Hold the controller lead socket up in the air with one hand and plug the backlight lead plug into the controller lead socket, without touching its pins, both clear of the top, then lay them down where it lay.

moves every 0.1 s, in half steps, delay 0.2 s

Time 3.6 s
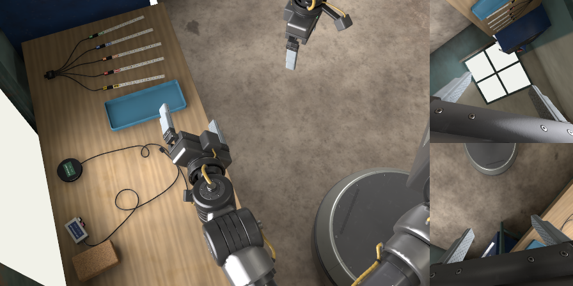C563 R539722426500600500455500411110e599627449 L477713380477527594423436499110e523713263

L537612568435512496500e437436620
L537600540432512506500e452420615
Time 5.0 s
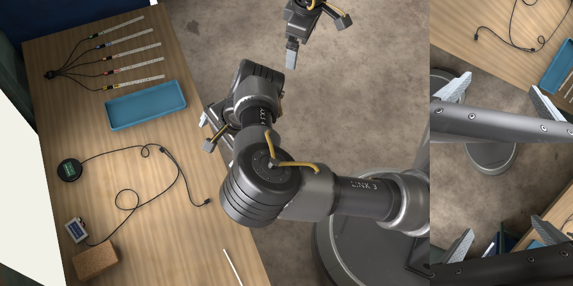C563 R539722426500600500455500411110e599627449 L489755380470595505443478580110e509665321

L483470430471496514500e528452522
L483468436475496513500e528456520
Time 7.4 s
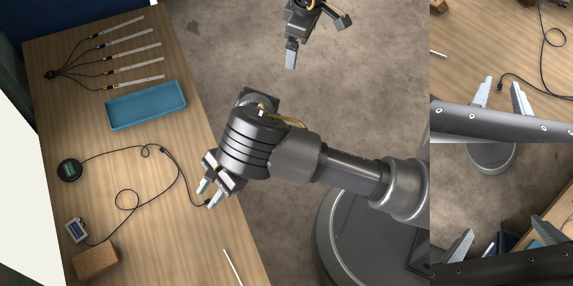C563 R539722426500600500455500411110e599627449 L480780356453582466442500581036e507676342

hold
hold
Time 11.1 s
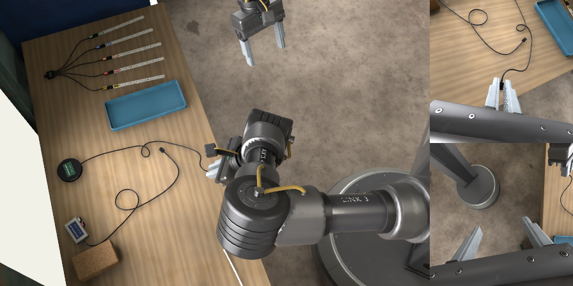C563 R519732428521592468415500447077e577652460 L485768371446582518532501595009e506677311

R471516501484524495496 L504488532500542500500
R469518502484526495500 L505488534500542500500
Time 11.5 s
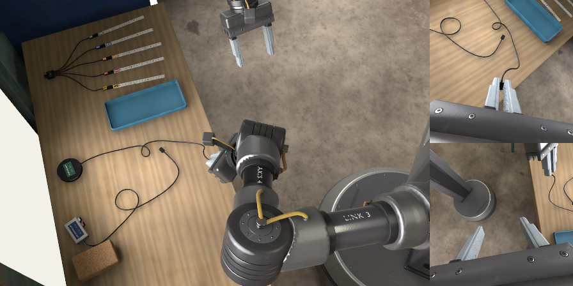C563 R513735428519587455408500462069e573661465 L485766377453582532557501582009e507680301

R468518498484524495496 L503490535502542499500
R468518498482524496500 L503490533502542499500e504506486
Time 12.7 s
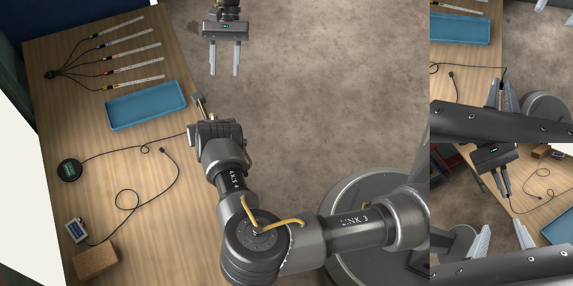C563 R493748425490564424401500513044e570692480 L485761399496582557600500507009e505685302

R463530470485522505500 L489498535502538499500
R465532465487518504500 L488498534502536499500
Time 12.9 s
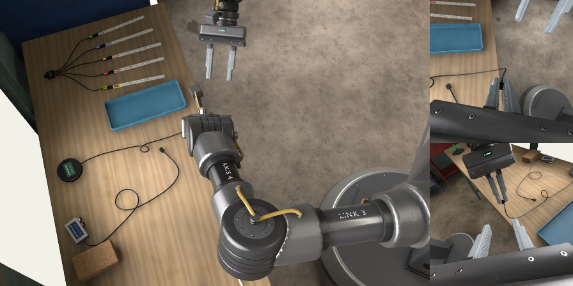C563 R490749424485560422402500519040e570694481 L484761402502582557600500497009e505685305

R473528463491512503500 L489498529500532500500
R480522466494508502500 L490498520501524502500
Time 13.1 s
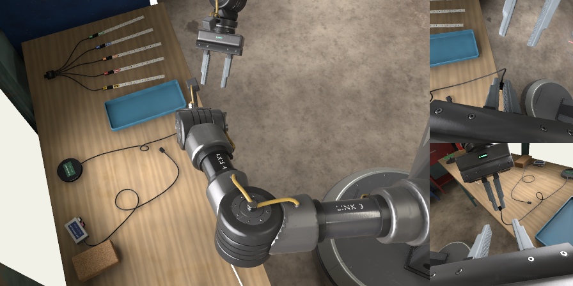C563 R486753421478556420403500526040e569700482 L483761405510582557599500484009e504685310

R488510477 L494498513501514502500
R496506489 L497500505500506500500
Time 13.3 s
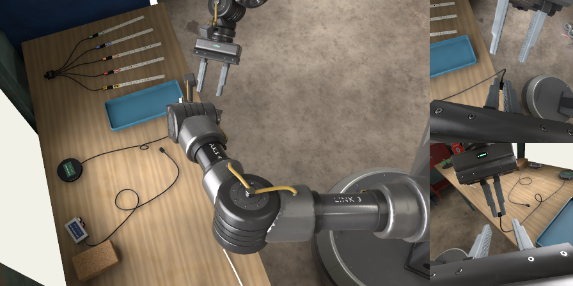C563 R483756416475553419405500530040e568705479 L481761408516582555596500472009e503685317

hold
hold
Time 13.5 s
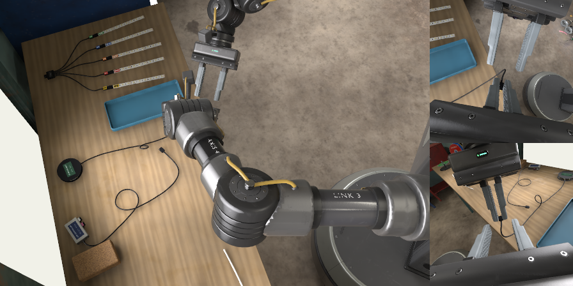C563 R483756415474553419405500531040e568706478 L481760409518582555595500469009e503685319

hold
R503508501504500499482
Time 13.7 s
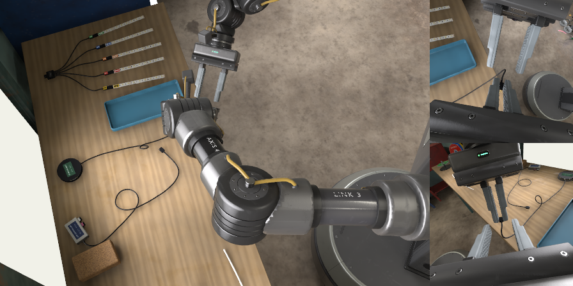C563 R483757415474553419405500531040e568706478 L481761409518582555595500469009e503685319

R503518501506500498500
R501524496
R496524489
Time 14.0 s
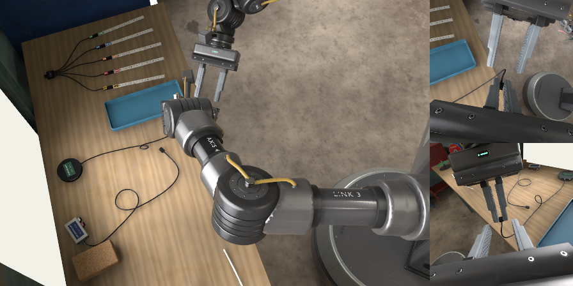C563 R483757415474553420405500531040e568706478 L481761409518582555595500469009e503685319

R493522479
R492518475
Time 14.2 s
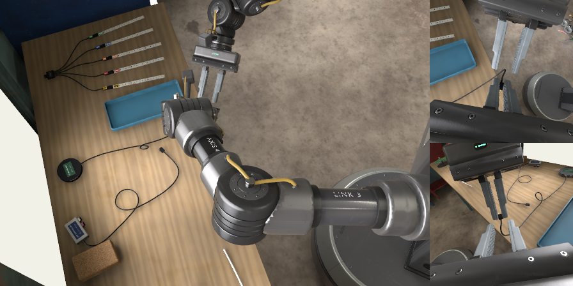C563 R483760414474555420405500531022e567708476 L481761409518582555595500469009e503685319

R494514477
R494510483
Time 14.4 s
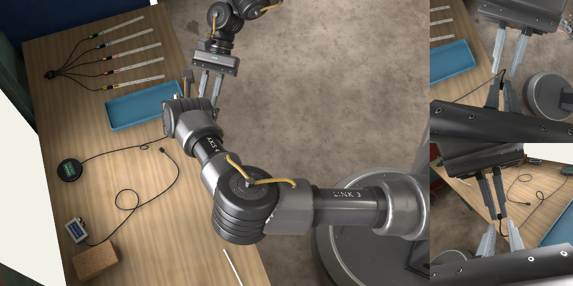C563 R482762412475555420405500530022e566709474 L481761409518582555595500469009e503685319

R496506489
R498504494
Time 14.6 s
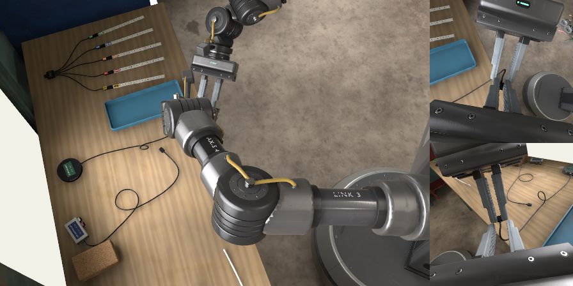C563 R481763411475555420405500531022e566709473 L481761409518582555595500469009e503685319

R499500496
hold
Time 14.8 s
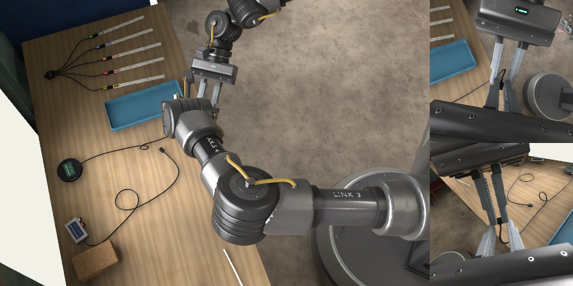C563 R481764409475555420405500531022e565710471 L481761409518582555595500469009e503685319

R500498500500500500478
hold
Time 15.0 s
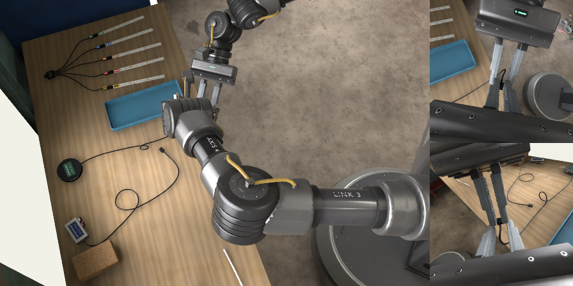C563 R481764409474555420405500531022e565710471 L481761409518582555595500469009e503685319

hold
hold
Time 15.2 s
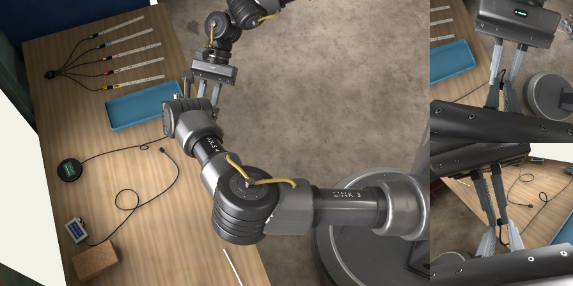C563 R481764409474555420405500531022e565710471 L481761409518582555595500469009e503685319

hold
hold
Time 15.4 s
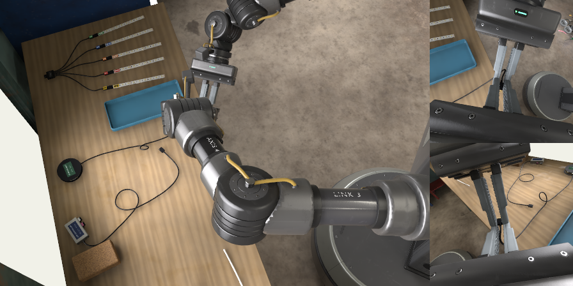C563 R481764409474555420405500531009e565710471 L481761409518582555595500469009e503685319

hold
hold
L502500499500500500519
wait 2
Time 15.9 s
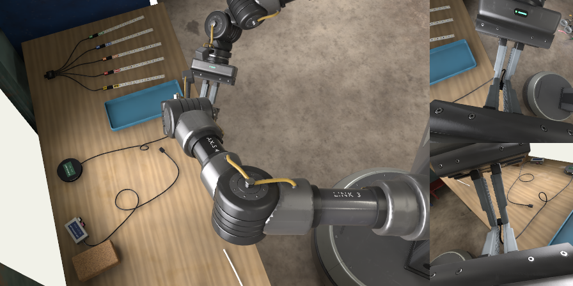C563 R481764409474555420405500531009e565710471 L481761409518582555595500470013e503685319

hold
L497494497500496500500
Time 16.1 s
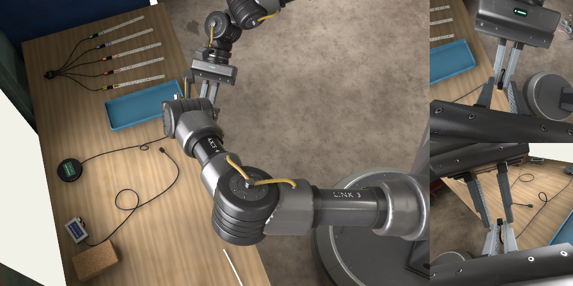C563 R481764409474555420405500531009e565710471 L481761409518582555595500470028e503685319

L492486488504490499500
L484482478508482497500e505496458
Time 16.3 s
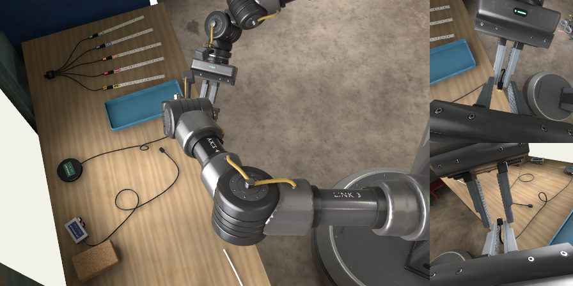C563 R481764409474555420405500531009e565710471 L481761409518582555595500470028e503685319

L476486472510474499500
L469492470510468499500
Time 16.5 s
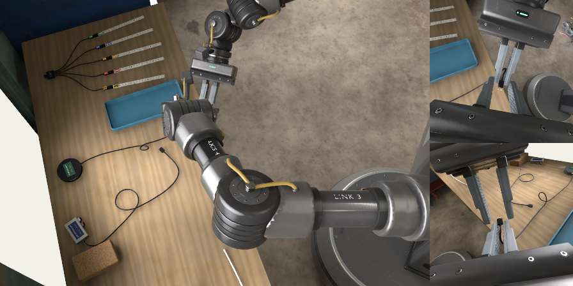C563 R481764409474555420405500531009e565710471 L480759407515580558597500475028e503684314

L465500472512464498500
L464506474512462498500
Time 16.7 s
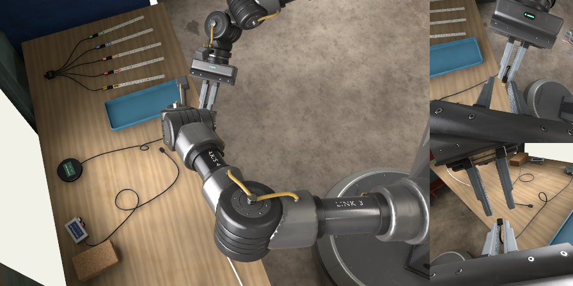C563 R481764409474555420405500531009e565710471 L477758404509578561599500486028e504685309

L465512476513462500500
L463514479513464502500
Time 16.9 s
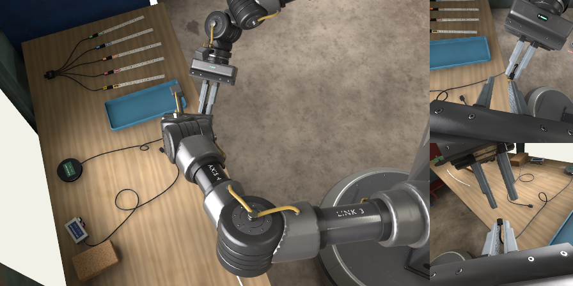C563 R481764409474555420405500531009e565710471 L474758402503576565600500495028e504686306

L463518479513464502500
L461522479513464502500
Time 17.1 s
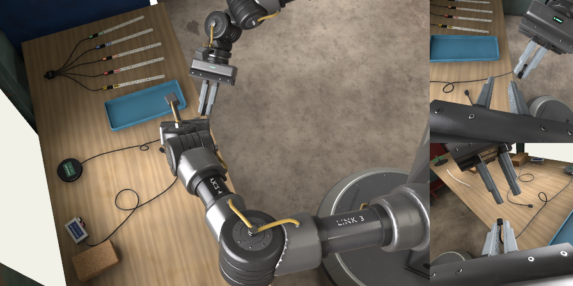C563 R481764409474555420405500531009e565710471 L470759400495574567600500508028e505689301

L462524481512462504500
L463528483512462504500
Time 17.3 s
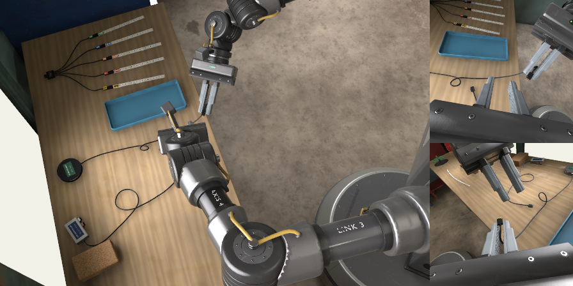C563 R481764409474555420405500531009e565710471 L467761398486571569598500520028e505693297

L464530487512464504500
L465534489510464505500
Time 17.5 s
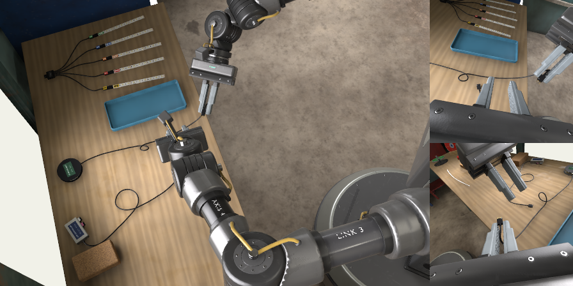C563 R481764409474555420405500531009e565710471 L462764396474567570594500535028e506698294

L463538491511464507500
L468540494511464507500
